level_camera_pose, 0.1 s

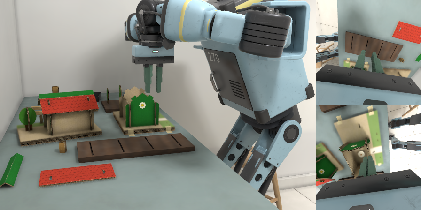R -36 209 1236, 1 100 -2, 96 0 28, 1. L -12 175 903, 1 100 0, -96 1 -28, 20. Base. Camera 361, 0 24 97, 100 -1 0
R491552559501600498596500528001 L497544476501600500404501472020 B500500500

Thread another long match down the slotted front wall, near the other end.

R491554559501600498596500528000
